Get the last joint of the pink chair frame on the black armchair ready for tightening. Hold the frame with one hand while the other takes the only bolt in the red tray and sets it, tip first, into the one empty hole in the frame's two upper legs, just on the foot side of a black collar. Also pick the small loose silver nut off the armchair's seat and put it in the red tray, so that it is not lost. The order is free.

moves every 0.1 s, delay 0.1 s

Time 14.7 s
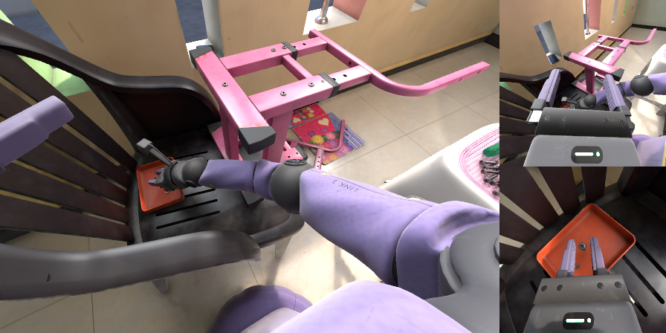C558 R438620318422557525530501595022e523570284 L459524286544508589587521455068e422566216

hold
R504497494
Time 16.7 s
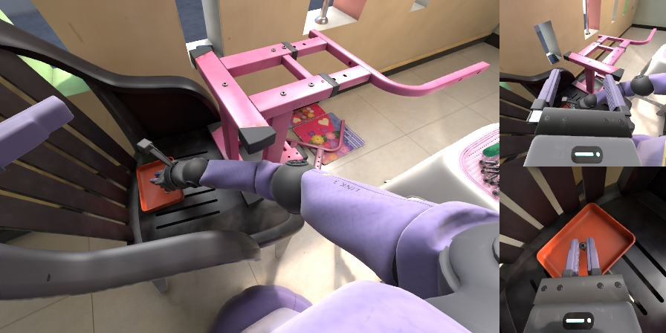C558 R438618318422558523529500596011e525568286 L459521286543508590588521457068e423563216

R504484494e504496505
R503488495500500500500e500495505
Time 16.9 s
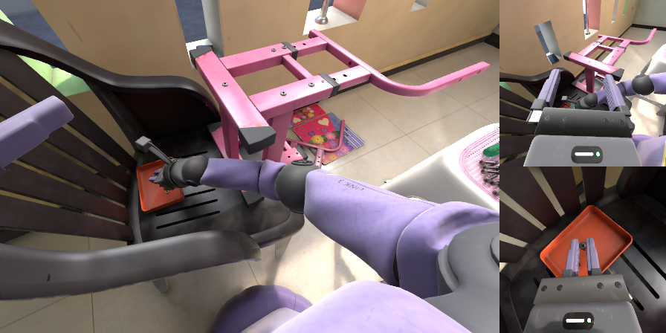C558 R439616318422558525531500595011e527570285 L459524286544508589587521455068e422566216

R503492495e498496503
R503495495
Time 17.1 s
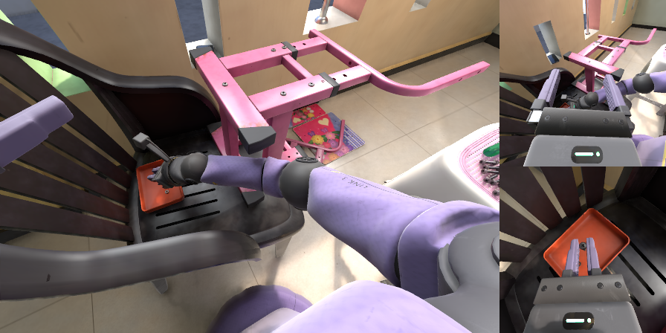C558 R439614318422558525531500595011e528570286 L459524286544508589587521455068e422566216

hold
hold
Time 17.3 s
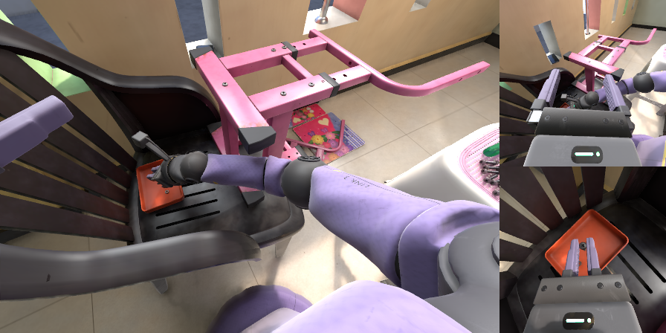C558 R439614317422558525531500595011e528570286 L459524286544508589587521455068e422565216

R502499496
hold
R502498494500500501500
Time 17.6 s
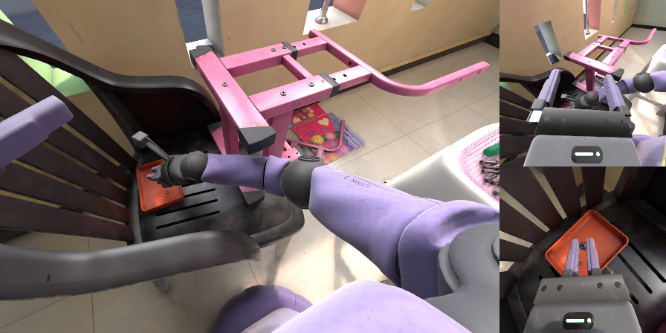C558 R439614318422558525531500595011e528570286 L459524286544508589587521455068e422566216

R503492487499498504500
R504485478498496508500
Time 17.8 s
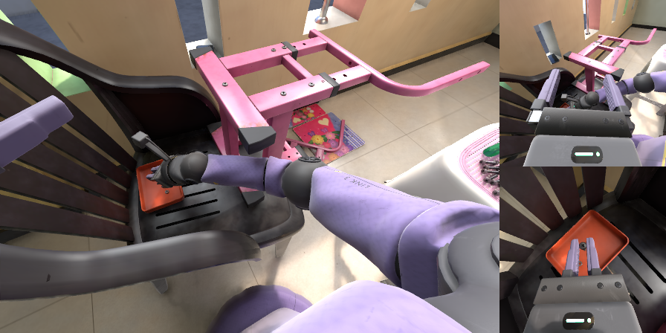C558 R440611315419554523529502596011e530571286 L459524286544508589587521455068e422566216

R504478469497495512500
R505473463497494514500
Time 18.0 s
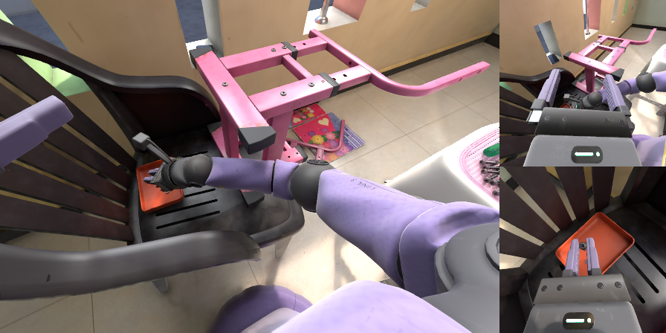C558 R440606308414547519525507597011e534574285 L459524286544508589587521455068e422566216

R507470461497493514500
R510467461496494513500
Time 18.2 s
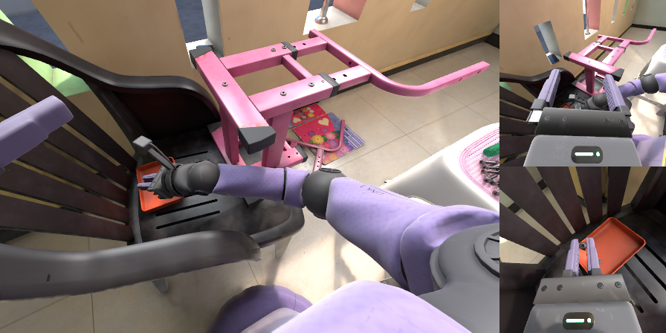C558 R441601302410540515521510597011e540576282 L459524286544508589587521455068e422566216

R517464466495497507500
R525464475495501499500e519500500
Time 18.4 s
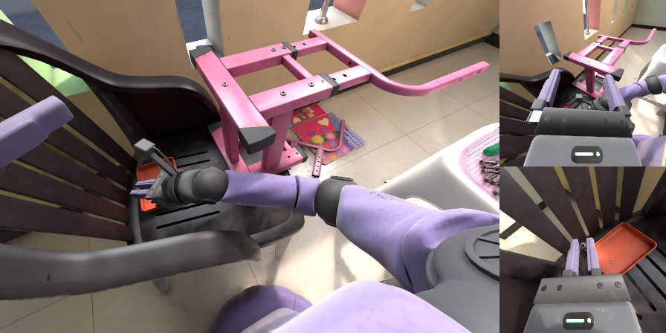C558 R445591295407535511517514598011e545576282 L459521286543508590588521456068e423563216

R528469486496504492500e515494506
R529474496497506487500e508489512
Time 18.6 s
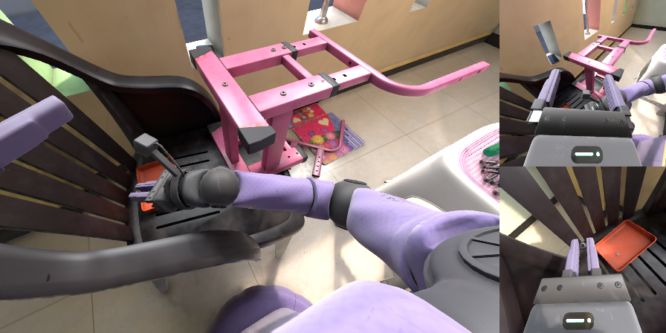C558 R452582292411543513522516596011e549575282 L459521286543508590588521456068e423563216

R531472504498506486500e506482519
R531468510498505487500 L501499499
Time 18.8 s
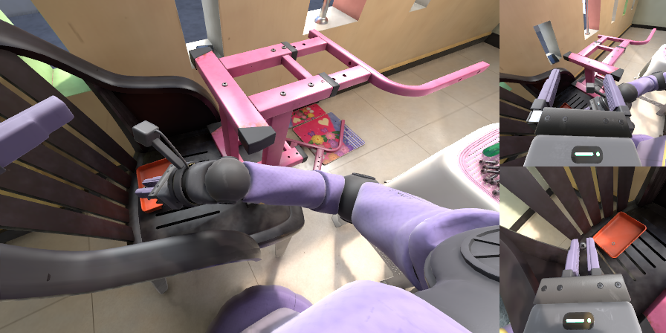C558 R457577293415550516527515595011e551572286 L459521286543508590588521457068e423563216

R525462514498500493500 L502494500496499500500
R519458518499496499500 L501489502491497500500
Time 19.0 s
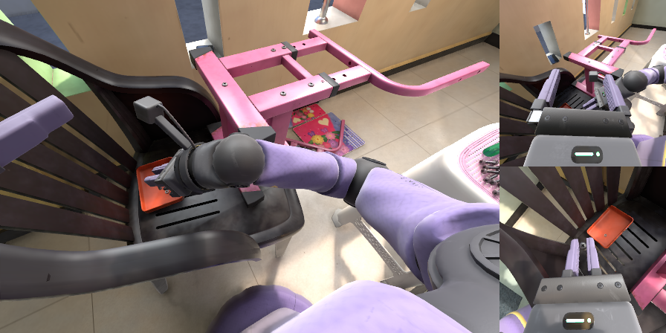C558 R464567298418555515528515595011e553566291 L460520287542512590588519457068e422561218

R518456521499494503500 L500485505486496500500
R520457521500494504500 L501481506484495501500
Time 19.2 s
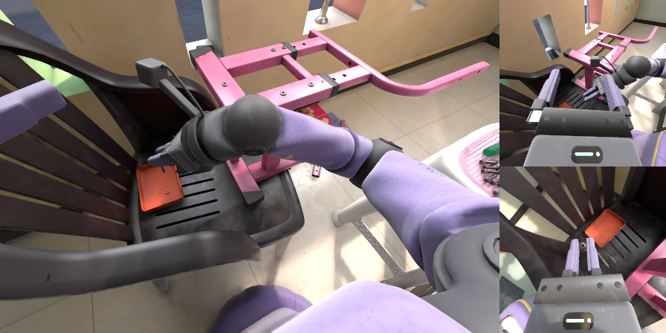C558 R467559301417554512524516596011e556560295 L459517288540520590589515457068e418553223

R527461518500498501500 L501479505483495501500
R534465515500502497500 L501479504483495501500
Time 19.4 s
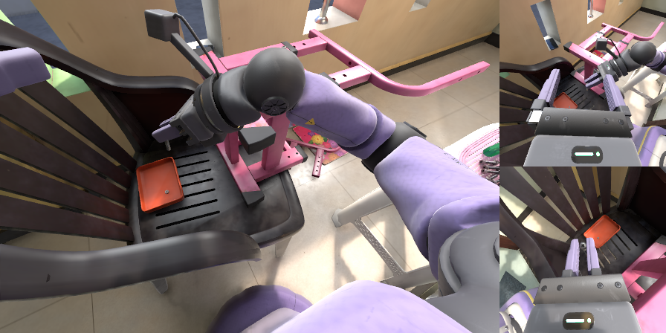C558 R473553305416553512524516596011e561556295 L460515289538532587590510457068e416545230

R540470513500505493500 L503480504483494501500
R544474512500508490500 L505481506483494501500
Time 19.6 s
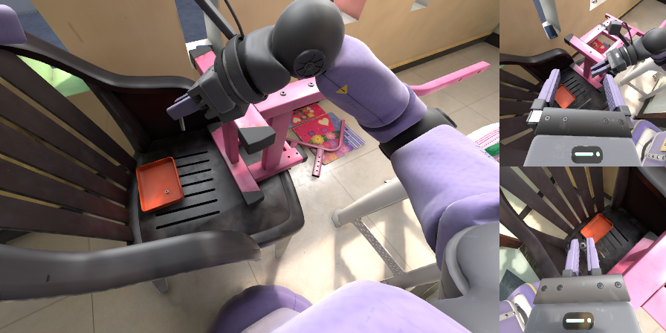C558 R482546308419557515528515595011e566550295 L460511290534544583592505460068e417535235

R547479512501511490500 L507485509483493502500
R548484513501513491500 L510492511484492502500e513467516
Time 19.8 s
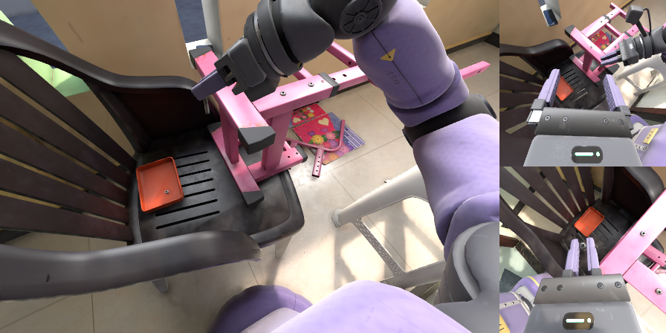C558 R491538312425563520534512593011e572542296 L461505293527556578594502466068e421524240

R549489516502515492500 L515502516486490502500e514471513
R548495519503516494500 L520512522489488503500e518482518
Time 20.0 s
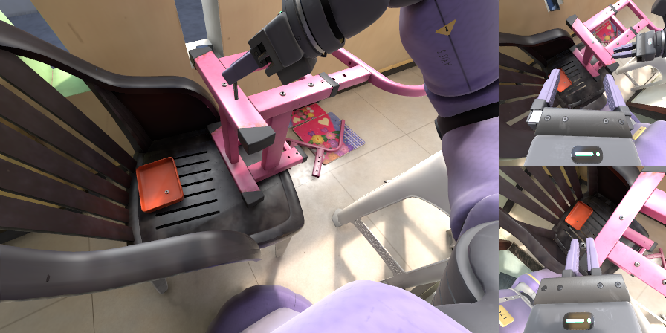C558 R504535316433567531548507588011e579537293 L465506298518567572597500476068e423516243

R545501521503517496500 L524523526491486502500
R543506520503518498500 L527531528493484501500
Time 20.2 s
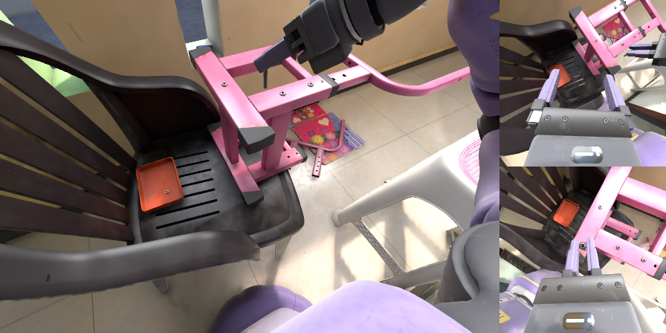C558 R512535320437568539556504583011e587534286 L469510303511571569599500484068e429513248

R541510519504519500500 L527534529495483501500
R538511519505518501500e522460462 L526535528497483501500
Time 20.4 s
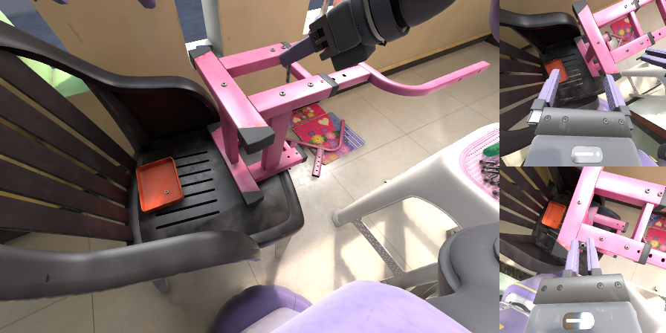C558 R520537325444567549567503574011e595524276 L475518310501575566600501498068e435513254

R537511519506517501500 L525536527497483500500
R535511519506517502500 L525537527497483499500
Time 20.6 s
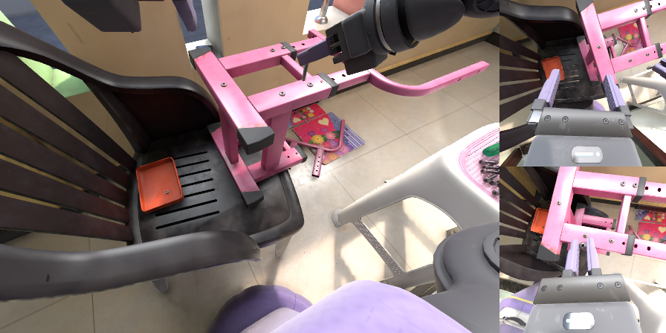C558 R529540331452563561578500562011e598516267 L481528318489577563599502515068e442515259

R535513518505516502500 L526538527498483498500
R534514517504513501500 L525538527498483499500
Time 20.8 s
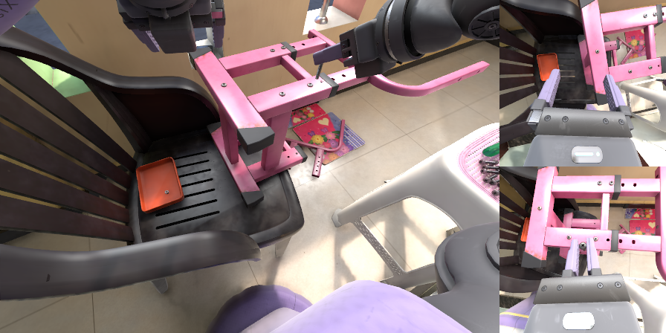C558 R535541329458560568585500553011e597511257 L485533318484578560597501523068e449516260

R526512512502508500500 L523537525498484499500
R517510506 L519534523498486499500
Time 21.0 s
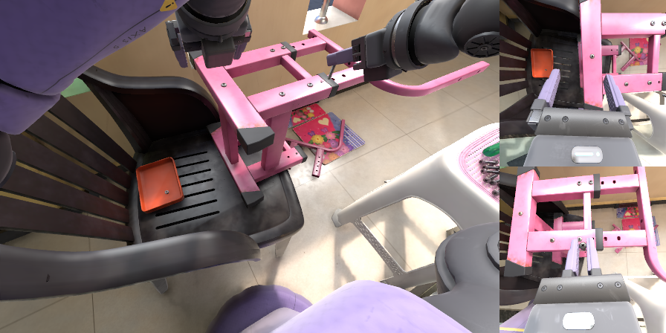C558 R542546338461559571587500548011e598511261 L491544331474580554592502540068e461519267

R509506502 L510528517499492499500
R504502500 L501520510501498499500
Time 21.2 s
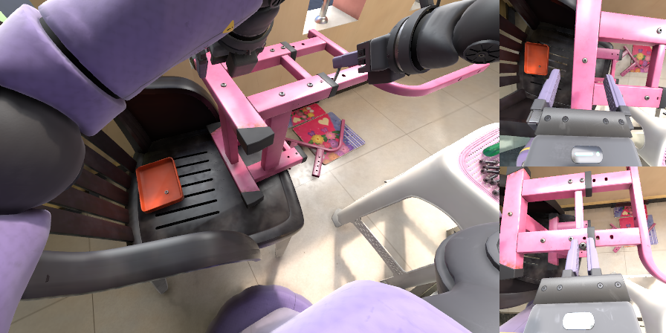C558 R543547339461559571587499549011e598511260 L492549334471580552589503545068e468521268

L498511503
R500500498501500500500 L500505499
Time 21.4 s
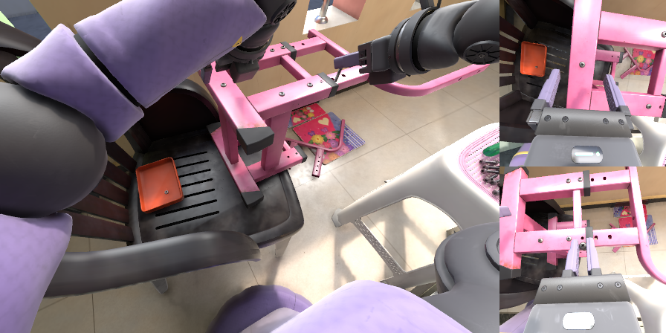C558 R543547339461559571587499549011e598511260 L492551335472580553589502545068e468523268

hold
hold
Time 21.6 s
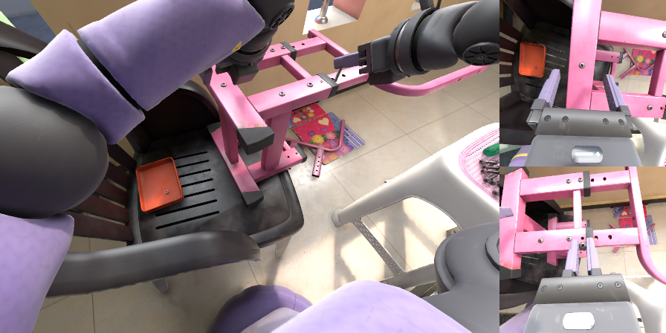C558 R543547339461559571587499548011e598511260 L492551335472580553590502544068e468523268

hold
L499500497
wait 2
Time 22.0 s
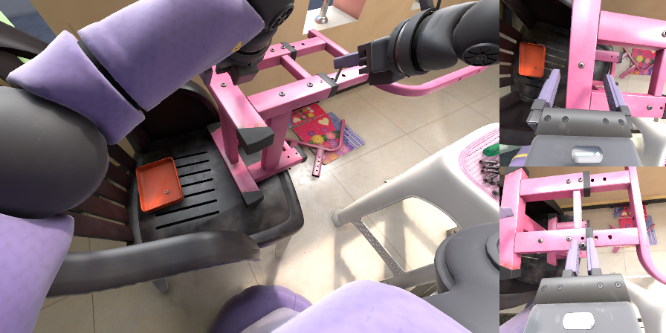C558 R543547339461559571587499548011e598511260 L492551335472580553590502544068e468523268

R501500498 L497508501500499500500
L494517505
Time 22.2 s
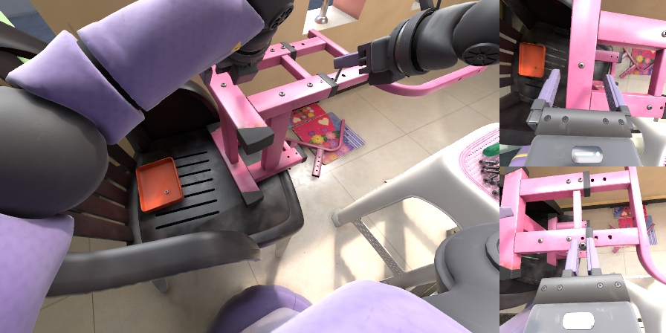C558 R543547339461559571587499548011e598511260 L492553336472580553589502545068e469524268

L493522504500499499500
L495523501500499499500
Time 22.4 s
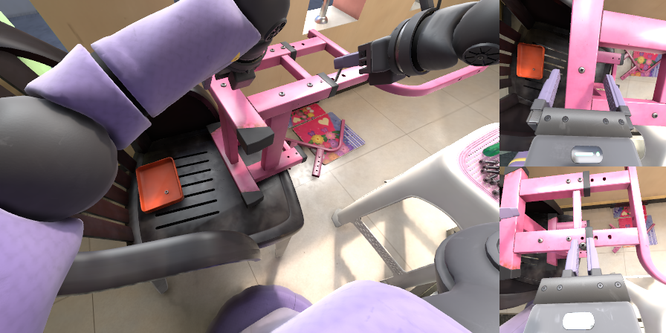C558 R543546334462559572588499547011e597509254 L490556333473580553590501544068e467525264

L497519498
L499513497
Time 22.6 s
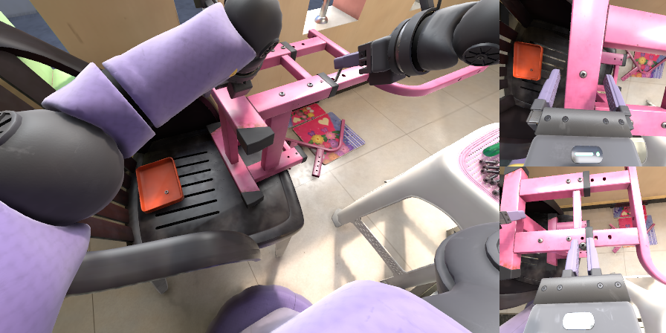C558 R543547339461559571587499548011e598511260 L490563338472580552589501546068e469528268

L499508496
L499504496
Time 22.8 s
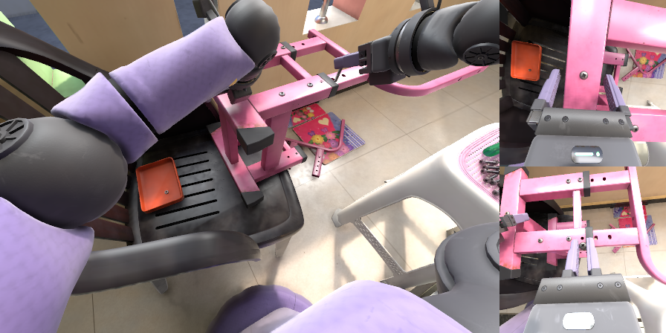C558 R543547339461559571587499548011e598511260 L490564338472580552589501546068e468529268

hold
hold
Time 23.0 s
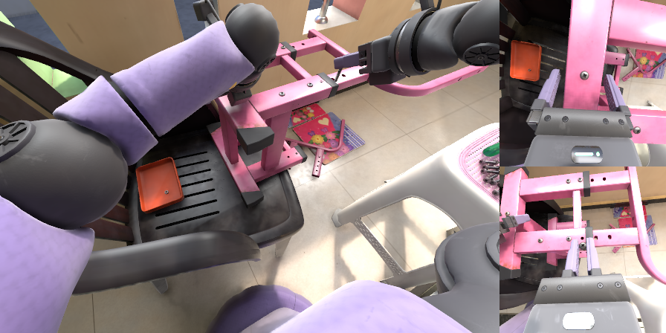C558 R543547339461559571587499548011e598511260 L490564339472580552589501546068e468530268

L500500496500500500460
L500500496500500500460
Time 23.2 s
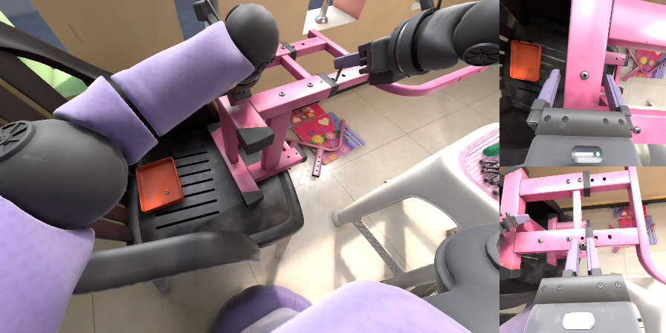C558 R543547339461559571587499548011e598511260 L490564338472580552589501546064e468530268

L499500497500500500460
L499500497500500500460
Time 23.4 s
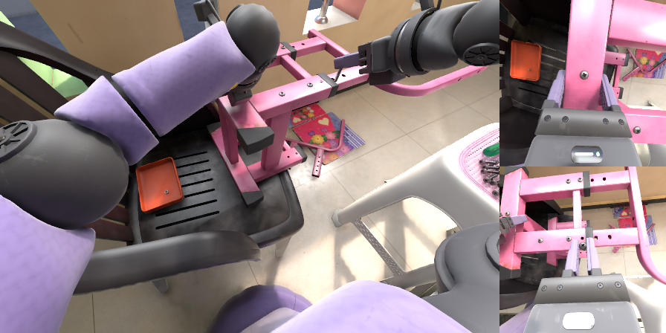C558 R543547339461559571587499548011e598511260 L490564338472580552589502546050e468530268

L499500497500500500490
L499500497500500500490
L499500497500500500490
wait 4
R494502506
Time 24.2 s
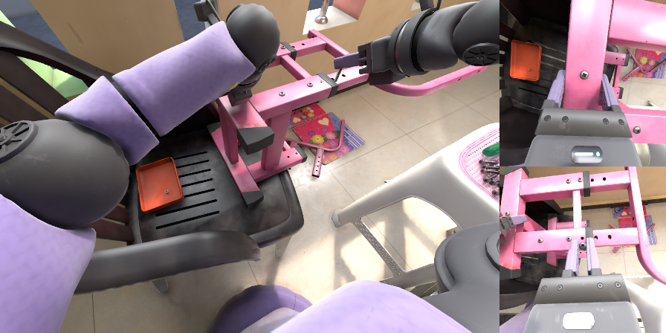C558 R543546334462559572588499547011e597509254 L489563334472580553590502544050e467528264

R489505513
R490508511
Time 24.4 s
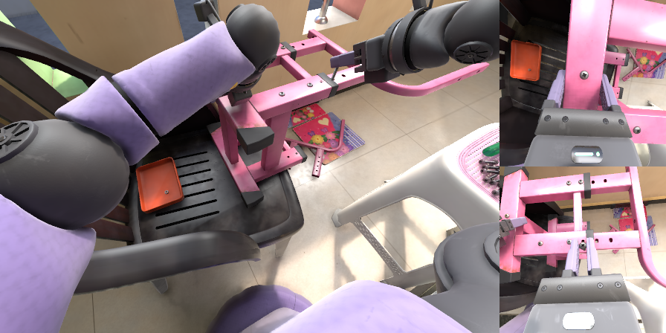C558 R540547338462559571588499547011e596513259 L489563334472580553590501544050e467528264

R494508505500500500500
R498507501
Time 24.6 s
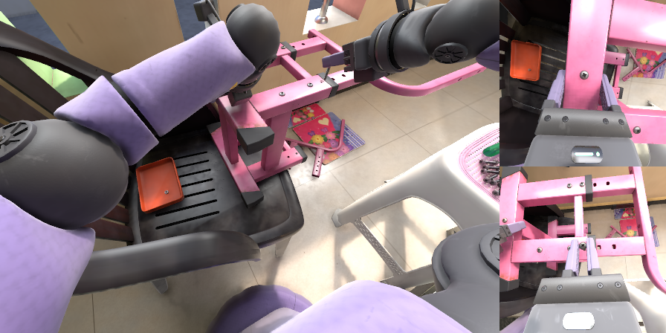C558 R539550344461559571587499549011e597517268 L490564338472580552589501546050e468530268

R500505499
R500504498
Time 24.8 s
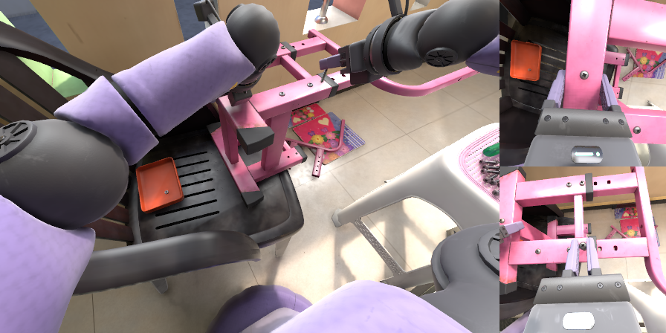C558 R539551345461559571587499549011e597517269 L490564338472580552589501546050e468530268

R500504497
R500503497
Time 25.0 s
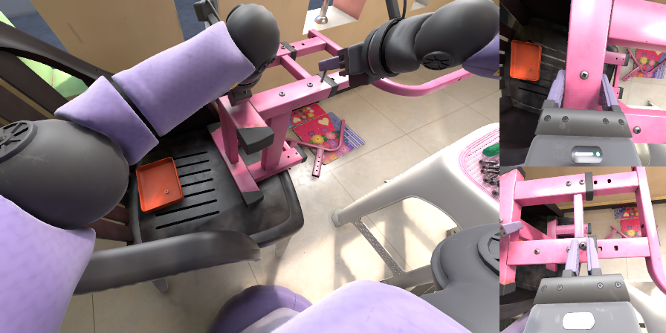C558 R539551339462559571588499547011e596516263 L489563334472580553590501544050e467528264

hold
hold
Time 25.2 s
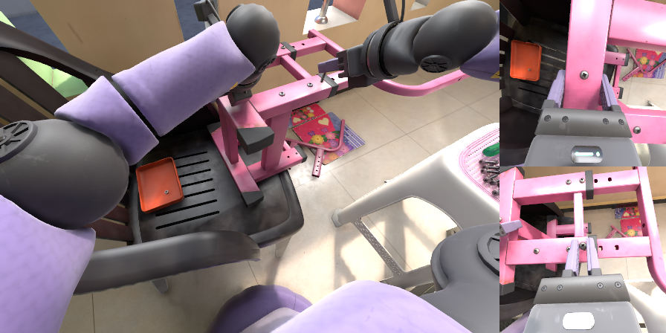C558 R539551339462559571588499547011e596516263 L489563334472580553590501544050e467528264

R501505498
R500511498
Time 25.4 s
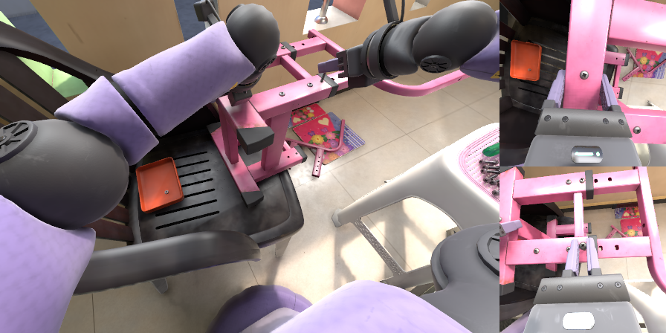C558 R539553339462559571588499547011e596516263 L489563334472580553590501544050e467528264

R500512497
R501509497
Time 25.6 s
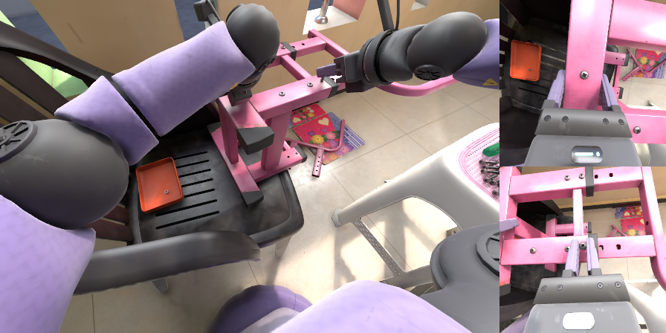C558 R539556345461559571587499549011e597518269 L490564338472580552589501546050e468530268

R501506498
hold
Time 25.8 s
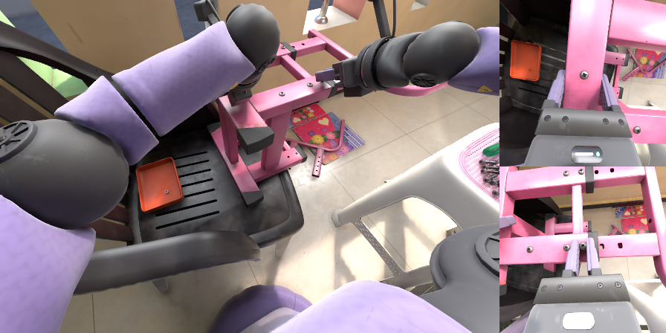C558 R539557345461559571587499549011e597518269 L490564338472580552589501546050e468530268

R500501498
hold
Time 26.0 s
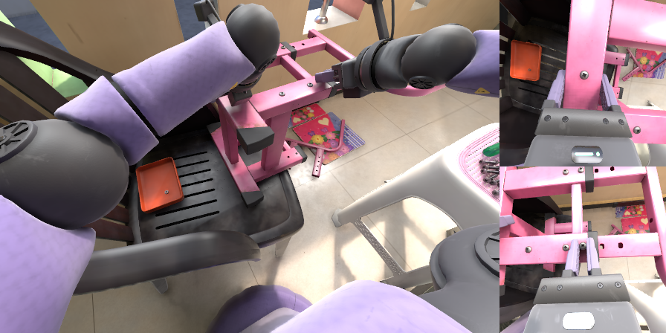C558 R539558345461559571587499549011e597518270 L490564338472580552589501546050e469530268

hold
R501500497500500500508
hold
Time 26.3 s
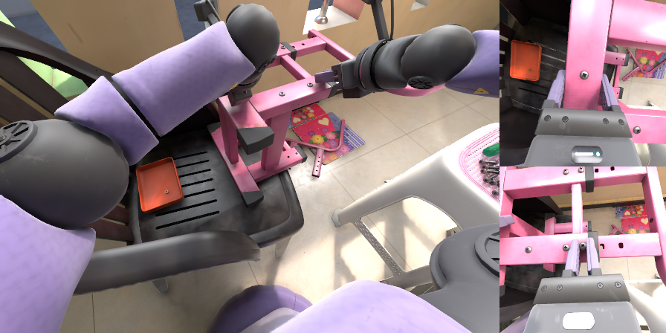C558 R539556339462559571588500547018e596517263 L489563334473580553590501544050e467528264

R500500498
hold
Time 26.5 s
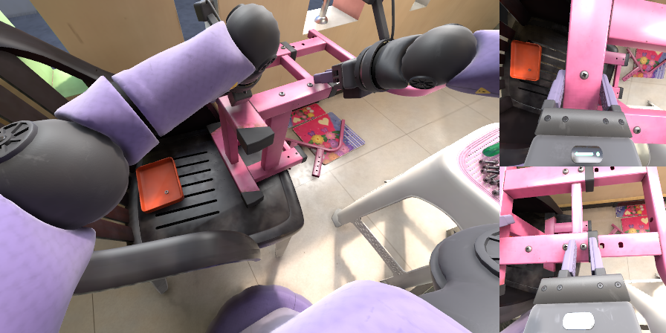C558 R539556339462559571588500547019e596517263 L489563334473580553590501544050e467528264

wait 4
R500501498
R499501498
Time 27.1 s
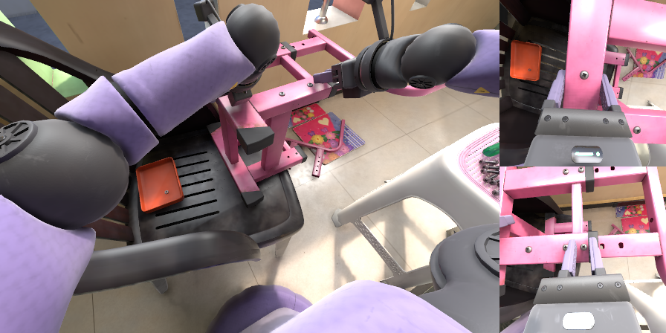C558 R539556339462559571588500547019e596517264 L489563334473580553590501544050e467528264

hold
hold
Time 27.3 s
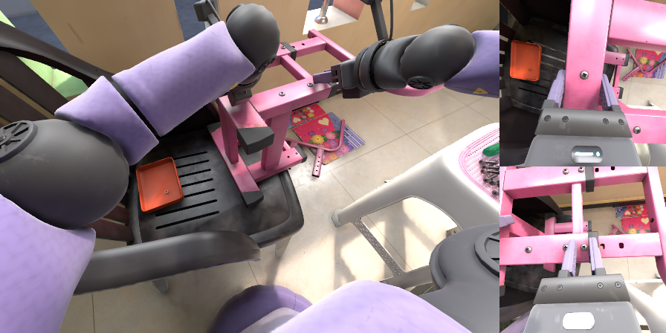C558 R539558345461559571587499549019e597519270 L490564339472580552589501546050e469530268

hold
R501490497 L499500496500500500518
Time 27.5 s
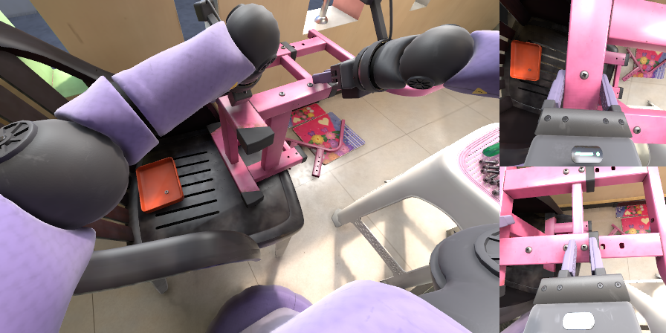C558 R539558345461559571587499549019e597519270 L490564339472580552589501546050e469530268

R503479496500500499513
R510471491498501499500
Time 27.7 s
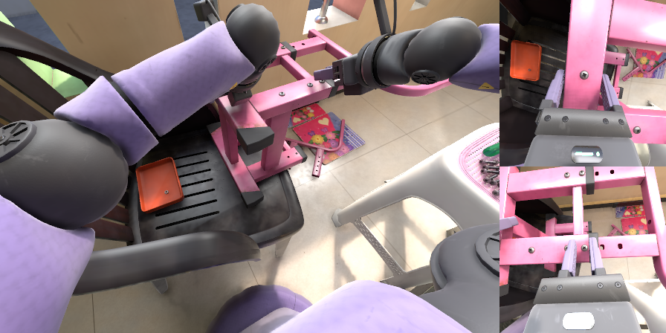C558 R539553344462560570587499548019e597517269 L490564338472580552589502546067e468530268

R516467487496502498525
R519467486496502497500
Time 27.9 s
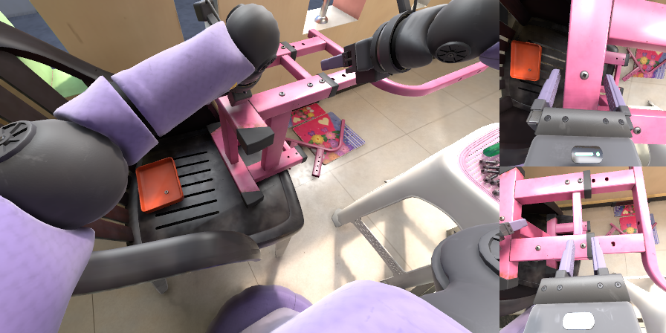C558 R544544341464563569588499547044e598513264 L490564338472580552589502546068e468529268

R518471487496502498511 L499498497
R514479489497501499500 L500488497
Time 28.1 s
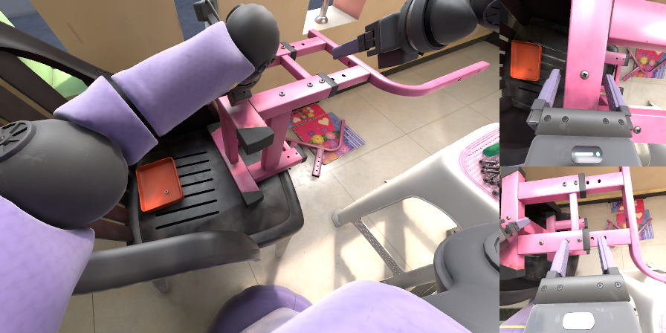C558 R546539339466565568589500546050e598510260 L490564338472580552589502546068e468529268

R509486492498501499500 L500477495
R505492495 L498468491501502500500
